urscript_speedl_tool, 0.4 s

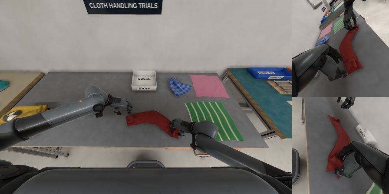R 194 636 214, 0 100 0, -71 0 70, 37, tips 17 20 124, 26 73 125, 6 73 125, -15 73 121. L -138 548 305, -1 100 1, -95 0 -31, 36, tips 17 -21 123, 26 -73 125, 6 -73 125, -15 -73 121. Base. Head 0 52. Camera 1456, 0 79 62, 100 0 0

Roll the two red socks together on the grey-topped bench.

speedl(in_tool([0.000, -0.001, 0.011, 0.00, 0.00, 0.00]), a=5) # right
rq_move(156) # right
set_thumb([0.000, 0.003, 0.000]) # right
set_index([0.000, 0.000, 0.000]) # right
set_middle([0.000, 0.000, 0.000]) # right
set_ring([0.000, 0.000, 0.000]) # right
speedl(in_tool([0.000, 0.000, 0.000, 0.00, 0.00, 0.00]), a=5) # left
rq_move(158) # left
set_thumb([0.000, 0.000, 0.000]) # left
set_index([0.000, 0.000, 0.000]) # left
set_middle([0.000, 0.000, 0.000]) # left
set_ring([0.000, 0.000, 0.000]) # left
set_base([0.000, 0.000, 0.000])
set_head([0.00, 0.00])
